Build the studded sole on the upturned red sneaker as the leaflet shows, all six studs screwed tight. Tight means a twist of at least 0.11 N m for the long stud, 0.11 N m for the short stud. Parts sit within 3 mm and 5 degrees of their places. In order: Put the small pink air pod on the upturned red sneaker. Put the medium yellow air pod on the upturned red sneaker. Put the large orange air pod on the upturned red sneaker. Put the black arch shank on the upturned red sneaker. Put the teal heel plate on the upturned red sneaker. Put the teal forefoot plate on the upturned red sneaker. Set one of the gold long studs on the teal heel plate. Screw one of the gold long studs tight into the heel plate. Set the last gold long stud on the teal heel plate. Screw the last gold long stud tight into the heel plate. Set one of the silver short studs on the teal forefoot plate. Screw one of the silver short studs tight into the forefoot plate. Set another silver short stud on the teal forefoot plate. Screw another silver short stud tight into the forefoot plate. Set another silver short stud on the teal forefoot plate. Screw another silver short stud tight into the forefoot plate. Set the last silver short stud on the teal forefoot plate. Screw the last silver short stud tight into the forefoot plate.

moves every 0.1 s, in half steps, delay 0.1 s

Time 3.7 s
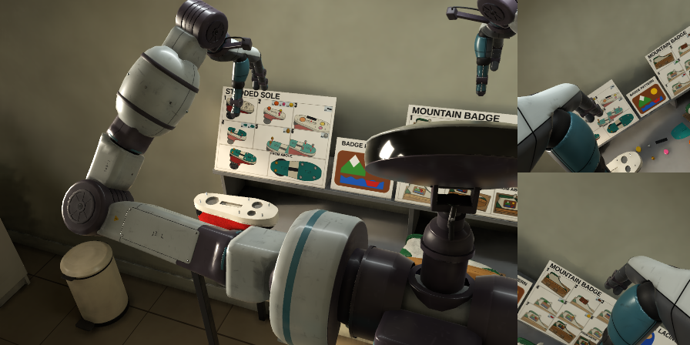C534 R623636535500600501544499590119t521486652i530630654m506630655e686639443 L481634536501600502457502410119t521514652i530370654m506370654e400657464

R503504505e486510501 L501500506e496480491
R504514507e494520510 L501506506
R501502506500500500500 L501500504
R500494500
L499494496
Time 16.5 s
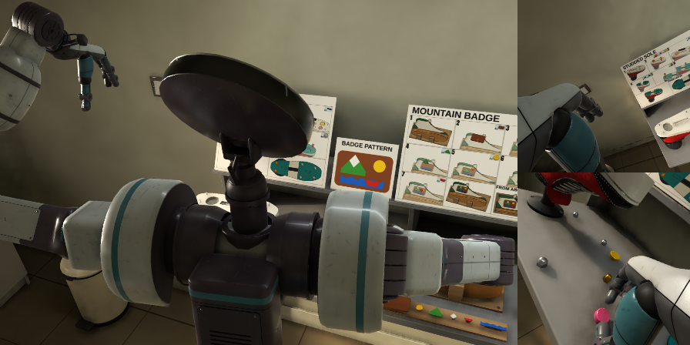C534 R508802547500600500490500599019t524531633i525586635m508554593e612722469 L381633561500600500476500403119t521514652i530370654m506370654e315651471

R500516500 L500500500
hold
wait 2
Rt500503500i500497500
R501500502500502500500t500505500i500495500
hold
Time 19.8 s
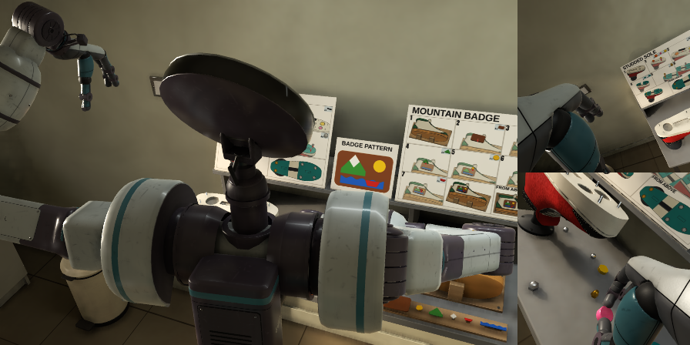C534 R506783549499600501495499600009t524537633i526576635m509555579e613718473 L381633561500600500476500403119t521514652i530370654m506370654e315651471

R478382523497508499500e483460553
R470386525497506499500e475460559
R457390530500506500500e461462567
R439410542e441468575
R420434550e422476579
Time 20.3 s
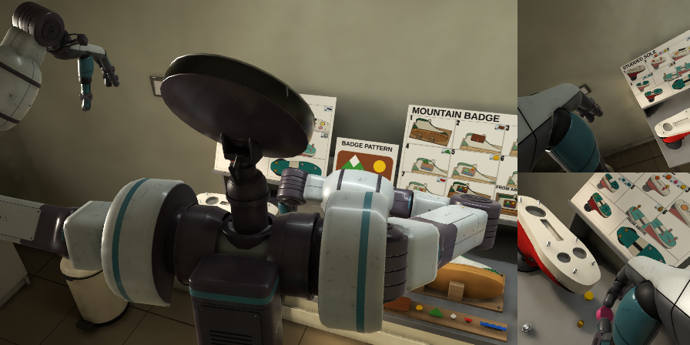C534 R497753556499600500501500600009t524537633i526576635m509555579e608707487 L381633561500600500476500403119t521514652i530370654m506370654e315651471

R405458556499498498500e410486577
R403478555e407492567
R416506543500498500500e422504545
R439522531501496502500e444512526
R464528517e467514511
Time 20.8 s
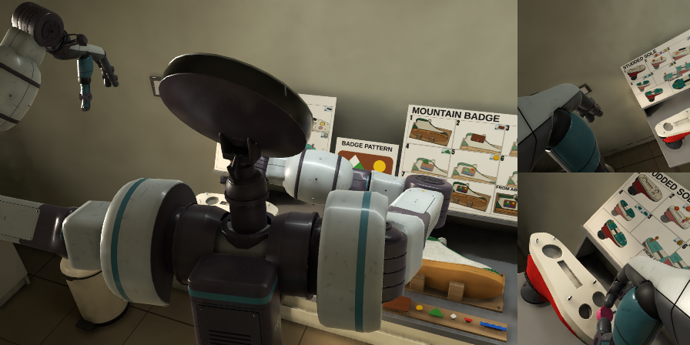C534 R474747570500600499500501600009t524537633i526576636m509555579e586704506 L381633562500600500476500403119t521514652i530370654m506370654e315651471

R483522507
R495512503
hold
hold
hold
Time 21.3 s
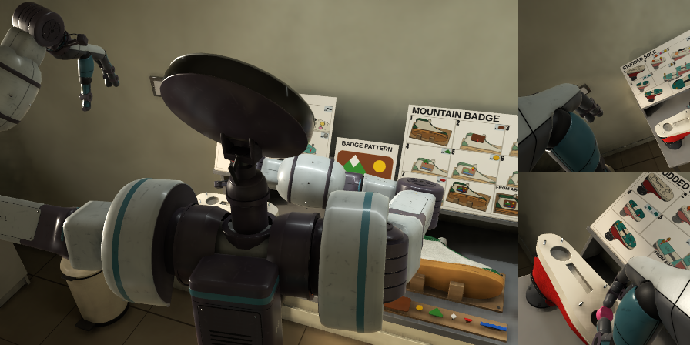C534 R470751571500600500499500600009t524537633i526576636m509555579e581706507 L381633561500600500476500403119t521514652i530370654m506370654e315651471

R499508503
R499514503
R498514501
R498512501
R500510500
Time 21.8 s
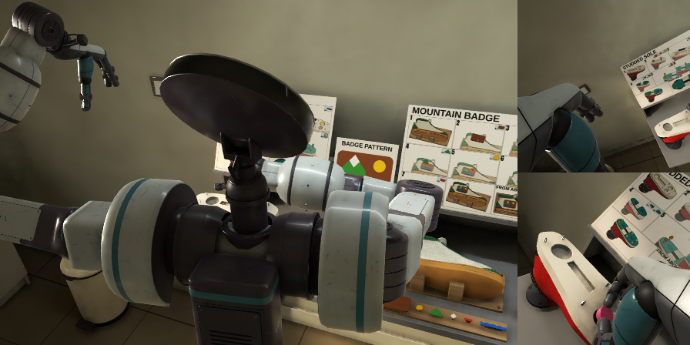C534 R470753572499600500499500600009t524537633i526576636m509555579e580708507 L381633561500600500476500403119t521514652i530370654m506370654e315651471

R500508500
R500504500
R500506500
R500506500
R501506502
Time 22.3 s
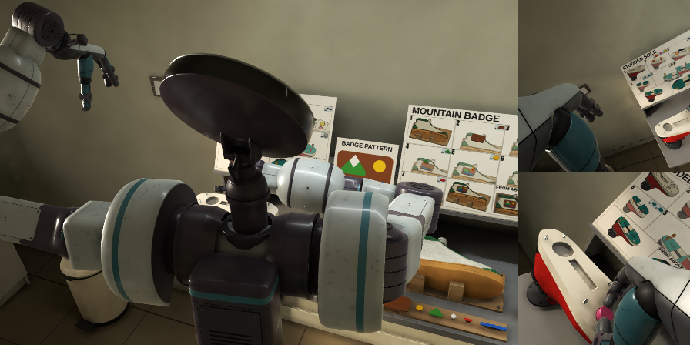C534 R470755572499600500499500600009t524537633i526576636m509555579e580709506 L381633561500600500476500403119t521514652i530370654m506370654e315651471

hold
hold
hold
Rt500503499i501497499
Rt500499500i500499500
Ri500501500
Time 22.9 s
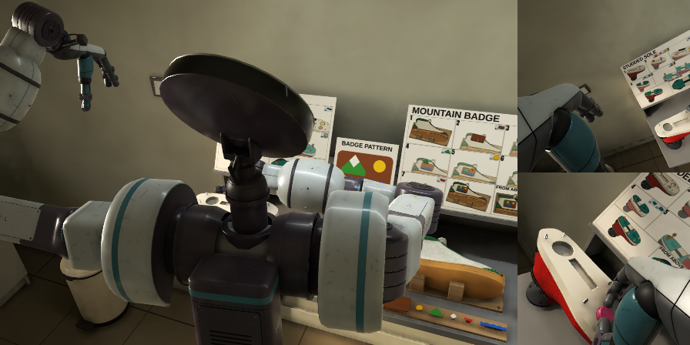C534 R470755572499600500499500600009t524537633i527576636m509555579e580709506 L381633561500600500476500403119t521514652i530370654m506370654e315651471

Rt500499500
Rt500499500i500502500
Rt500499500
Rt500495500i499506500m500500501
Ri499508500m500499506
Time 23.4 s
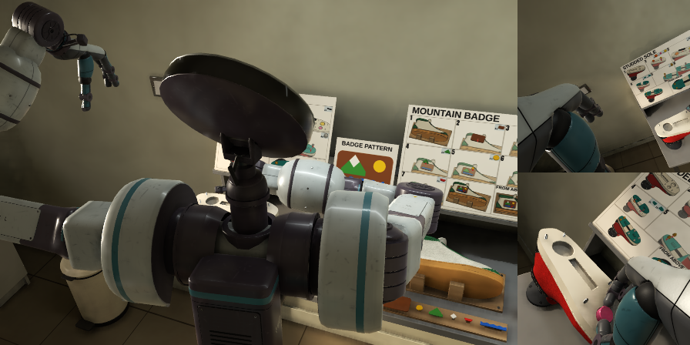C534 R470755572499600500499500600012t524534633i527578635m509555579e580709506 L381633561500600500476500403119t521514652i530370654m506370654e315651471

Rt500498500i499508500m500500507
Rt500501500i499505500m500500508
Rt500502500i499503500m500500507
Ri499501500m500500506
hold
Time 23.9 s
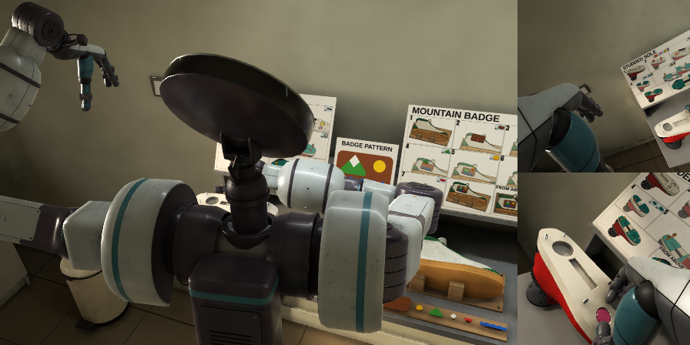C534 R470755572499600500499500600018t524532633i525587635m509554590e580709506 L381633561500600500476500403119t521514652i530370654m506370654e315651471

Ri500499500
hold
R504494500500498500500t500494500i499505500
R512480498500494500500i499506500
R536466503500488500500i499504500
R567456509501482502500i500499500e571460480
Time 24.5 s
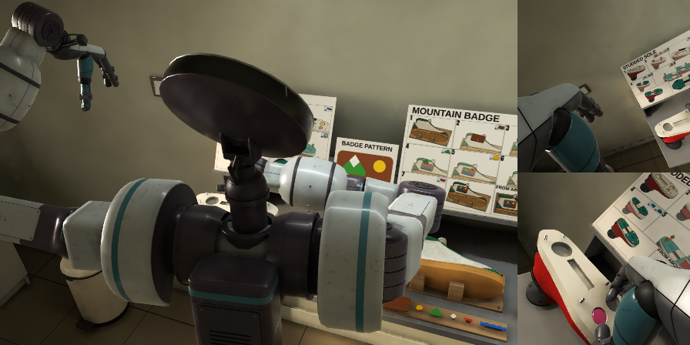C534 R472753572500600500495500600025t524527633i525591635m509555593e582708506 L381633561500600500476500403119t521514652i530370654m506370654e315651471

R591472517499476503500e594460463
R610504522497472504500e599474444
R603548526497472504500e583496439
R578586526499474503500e555516447
R546614525499476503500e525532462
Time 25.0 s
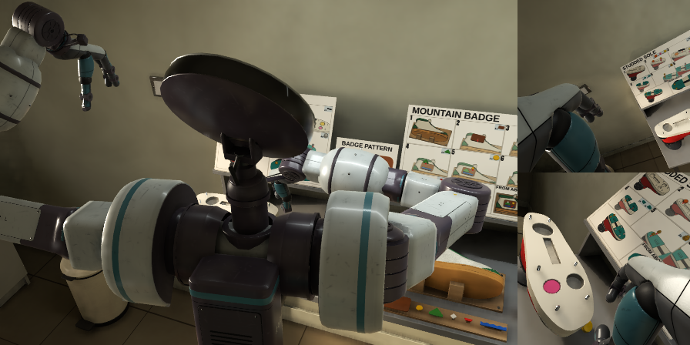C534 R496754577498600499473500596025t524527633i525589635m509555593e603701495 L382633561500600500476501403119t521514652i530370654m506370654e315652471

R522626527499476503500e501538477
R506626531500478500500e482538492
R496624539502482499500e464540506
R490608544502486499500e456534515
R490586549504488498500e452526521
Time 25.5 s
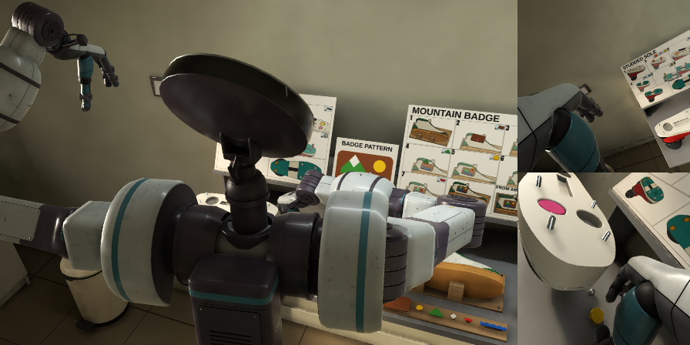C534 R500787586499600498454501589025t524527633i525589635m509555593e602710491 L381633561500600500476500403119t521514652i530370654m506370654e315651471

R491562541504492498500e459518520
R494542526502494499500
R496522514
R498508505
R500502500502500499500
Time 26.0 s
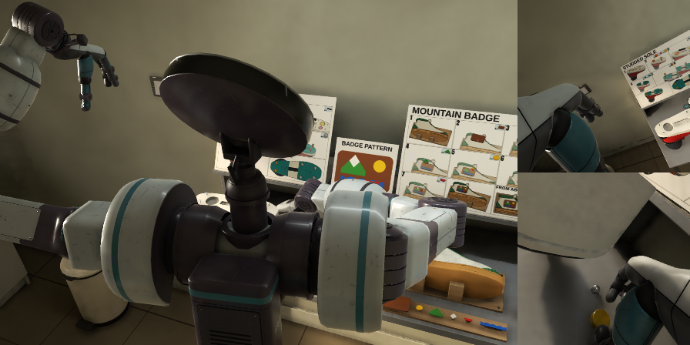C534 R498799594500600499449501586025t524527633i525589635m509555593e593714496 L381633561500600500476500403119t521514652i530370654m506370654e315651471

hold
R500502500
hold
hold
hold
R498502501
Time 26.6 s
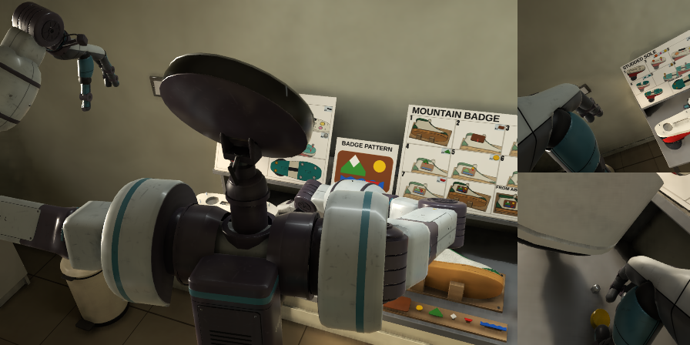C534 R498799594500600500449500586025t524527633i525589635m509555593e593714496 L381633561500600500476500403119t521514652i530370654m506370654e315651471

hold
hold
hold
R504512503
R506522503
R504528500
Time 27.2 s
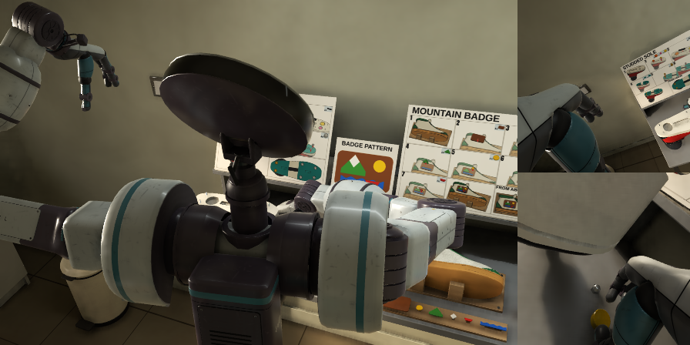C534 R499800594500600500449500586025t524527633i525589635m509555593e592714496 L381633561500600500476500403119t521514652i530370654m506370654e315651471

R500524500
hold
R500504500
hold
hold
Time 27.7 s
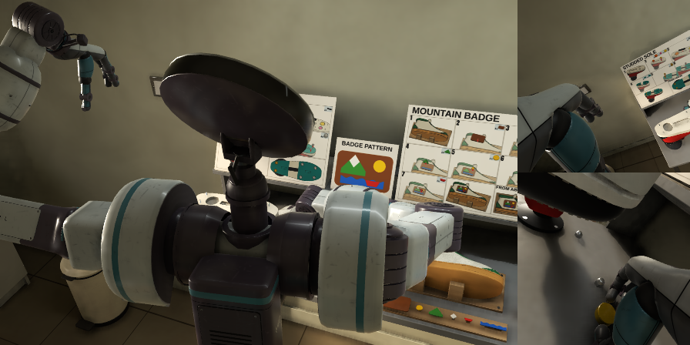C534 R499805594500600500449500586025t524527633i525589635m509555593e591717495 L381633561500600500476500403119t521514652i530370654m506370654e315651471

hold
hold
hold
R500498500
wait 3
Rt500502500i500498500
Rt500505500i501495500
hold
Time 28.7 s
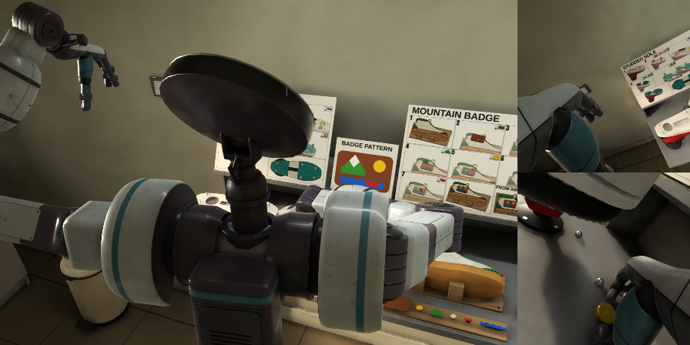C534 R499805594500600500449500586024t524527633i525588635m509555593e591717495 L381633561500600500476500403119t521514652i530370654m506370654e315651471

Rt500504500i501495500
Ri500495500
Ri500495500
Rt500498500i499500500
Rt500500499i500499499m500500499
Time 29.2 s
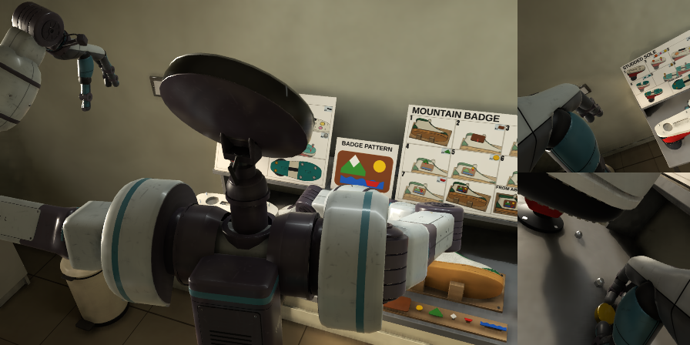C534 R499805594500600500449500586016t524532633i526581635m509555593e591717495 L381633561500600500476500403119t521514652i530370654m506370654e315651471

Rt500503499i500497499m500500496
Rt501504498i501496498
Rt500503499m500500496
Rt500505499i501494498m500500496
Rt500504499m500500496
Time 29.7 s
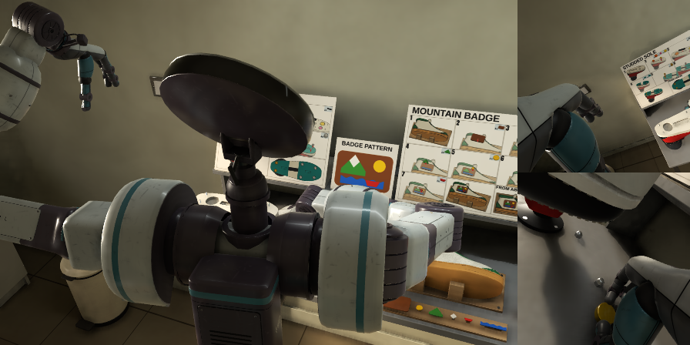C534 R499805594500600500449500586015t525533633i526581634m509555588e591717495 L381633561500600500476500403119t521514652i530370654m506370654e315651471

Rm500500496
Rm500500496
R500496500m500500496
R500484496500502500500
R502464487m500501497
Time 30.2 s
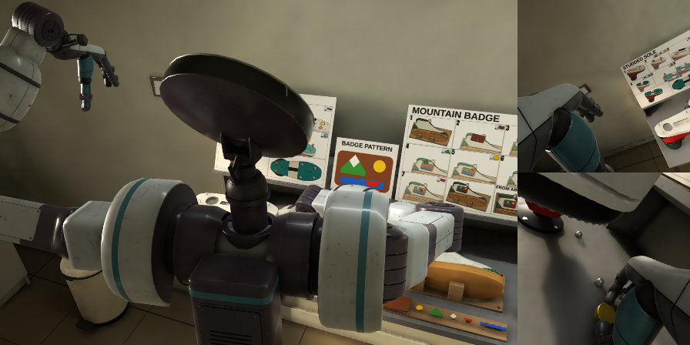C534 R499804594500600500449500586014t524534633i526581635m509555581e591717495 L381633561500600500476500403119t521514652i530370654m506370654e315651471

R508436473499504503500e539476488
R510410460499508503500e552466483
R508390457499512503500e550462484
R506380465498514501500e541460491
R499374485497520499500e523456508
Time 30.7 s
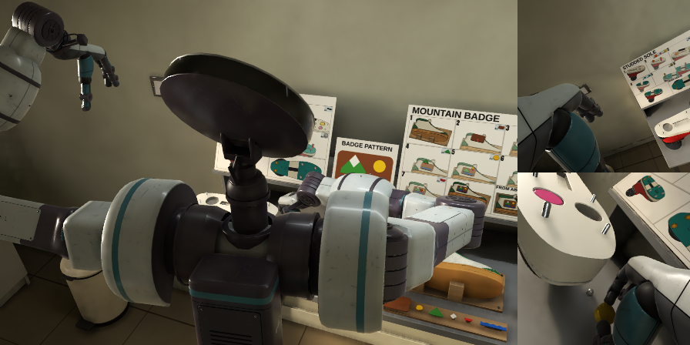C534 R501782586498600500456499590015t525534633i526581635m509556579e601710491 L381633561500600500476500403119t521514652i530370654m506370654e315651471

R489374504497524499500e502456524
R471376514499528498500e479458541
R451384515499532498500e458462552
R421414502499536498500e429480562
R400448488499538498500e407498564
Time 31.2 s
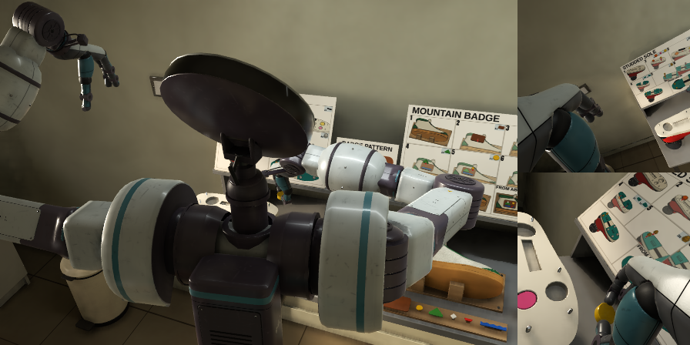C534 R494750587498600500480500598015t524534633i526581635m509556579e601700498 L381633561500600500476500403119t521514652i530370654m506370654e315651471

R407490480499536498500e409516550
R428516480499530498500e422524533
R457524484501522497500
R478520489501514497500
R493512495
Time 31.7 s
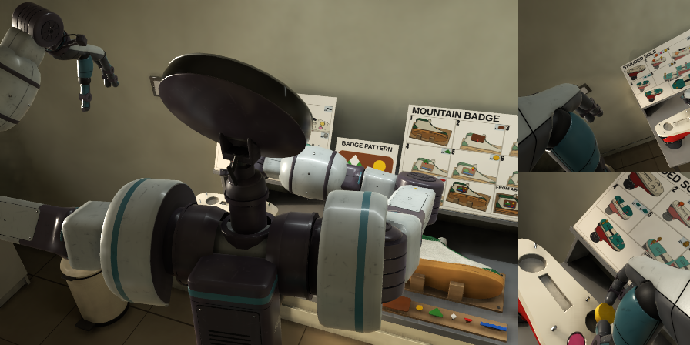C534 R475750582499600500507500600015t525534633i526581635m509556579e581703508 L381633562500600500476500403119t521514652i530370654m506370654e315651471

hold
hold
hold
hold
hold
R499506498
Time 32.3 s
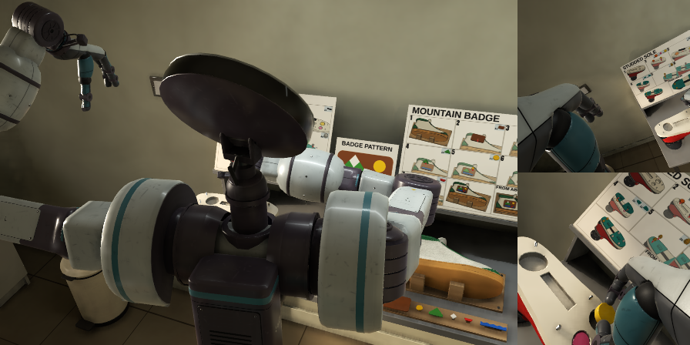C534 R475751582500600500508500600015t525534633i526581635m509556579e579704509 L381633561500600500476500403119t521514652i530370654m506370654e315651471

R501514497
R501516497
R500512500
R498510501
R500508500
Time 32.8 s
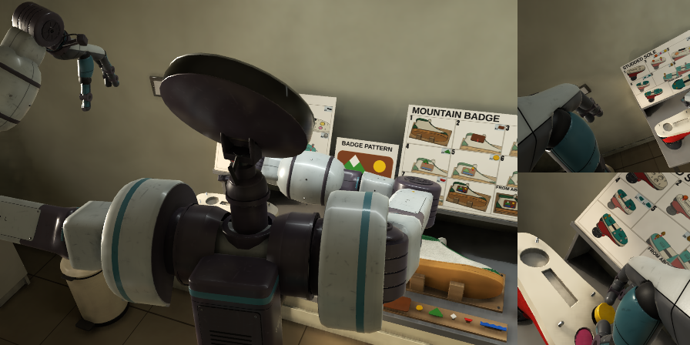C534 R475754581500600500508500600015t525534633i526581635m509556579e579706508 L381633561500600500476500403119t521514652i530370654m506370654e315651471

R500506500
R500506500
hold
hold
hold
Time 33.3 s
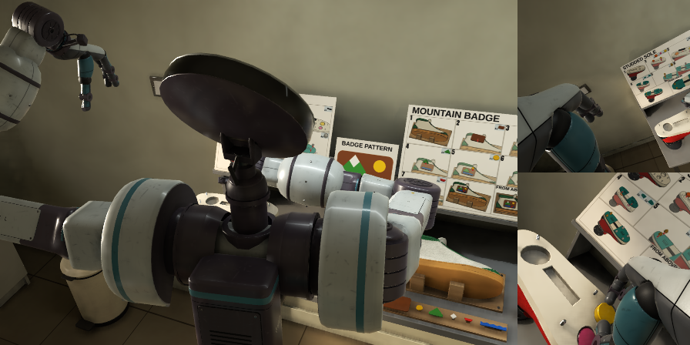C534 R475755581500600500508500600015t525534633i526581635m509556579e579707508 L381633561500600500476500403119t521514652i530370654m506370654e315651471

Rt500502499i501497499
Rt499500500i500499500
Rt500499500i500501500
hold
Rt501499500i500501500
Rt500498500i500501500
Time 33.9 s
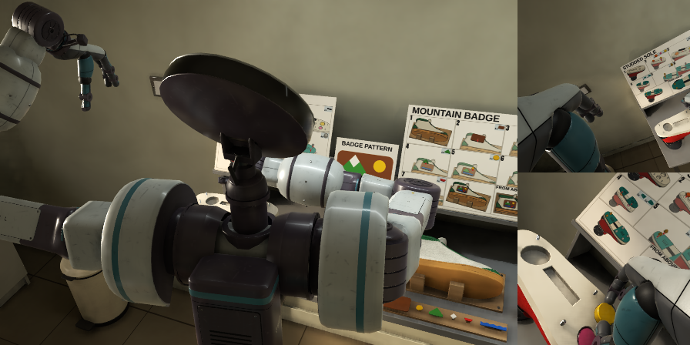C534 R475755581500600500508500600016t524533633i526583635m509556579e579707508 L381633561500600500476500403119t521514652i530370654m506370654e315651471

Rt500495500i499504500
Rt500495500i499505500
Rt500498500i499503500
hold
Rt500501500
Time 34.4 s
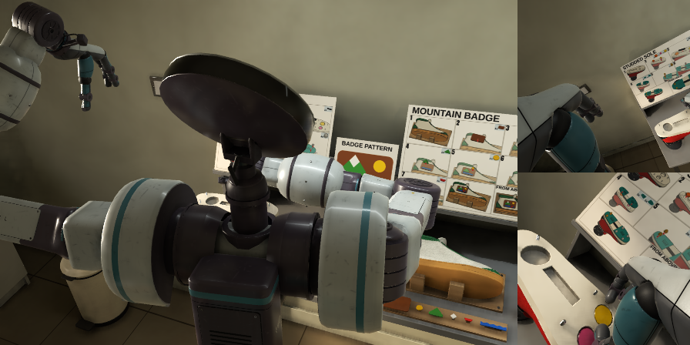C534 R475755581500600500508500600024t525527633i525587635m509556579e579707508 L381633561500600500476500403119t521514652i530370654m506370654e315651471

hold
Ri500499500
Ri500499499
hold
R503494496t500497500i500504500m500499506
R506482494500498500500t500494502i499507502m500498509
R518468488500492500500m500498509e529480495
R539458476500484500500m500500507e558470485
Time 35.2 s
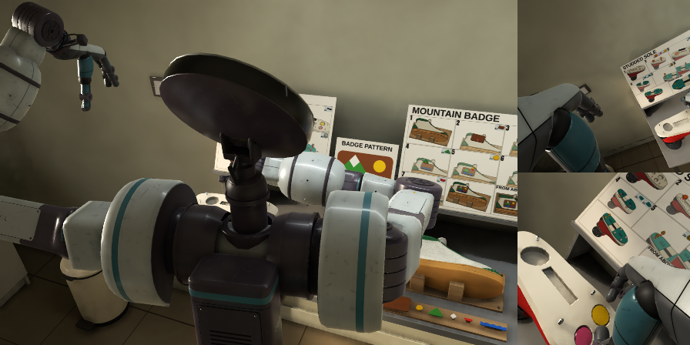C534 R475753581500600500507500600028t524524634i525591636m509554586e580706508 L381633561500600500476500403119t521514652i530370654m506370654e315651471

R569468467498478501500m500501505e586474462
R593492458498472501500e610482438
R606520452498468501500m500500502e618490420
R604542448498468501500e614496408
R597556447498468501500e602498403
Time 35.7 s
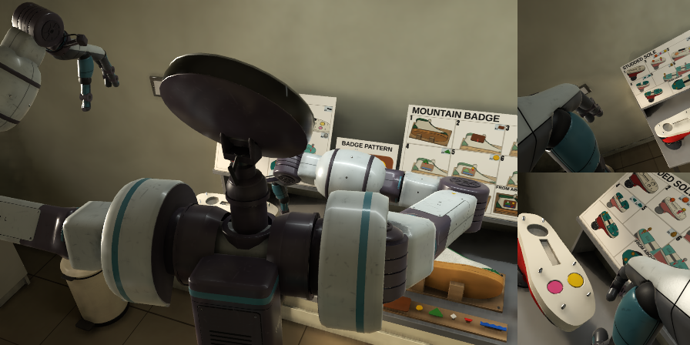C534 R497750570500600500483500599031t525522635i524593636m509554592e603700496 L381633561500600500476500403119t521514652i530370654m506370654e315652471

R590564448498466501500e591496403
R587570446498466501500e582494403
R586574444498468501500e573490408
R586572444498468501500e566484412
R586574444498466501500e557480417
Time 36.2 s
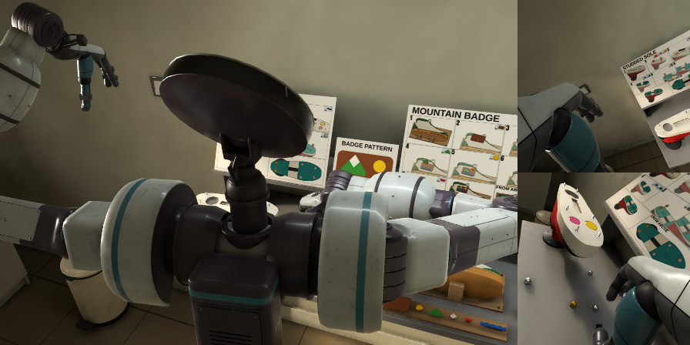C534 R520768556500600500454500589031t525522635i524593636m509554593e626699471 L381633561501600500476500403119t521514652i530370654m506370654e315652471

R586574444498466501500e549476423
R584576445498466501500e542472434
R581574449498468501500e534472445
R576570452498468501500e527474458
R564564458498472501500e517478473
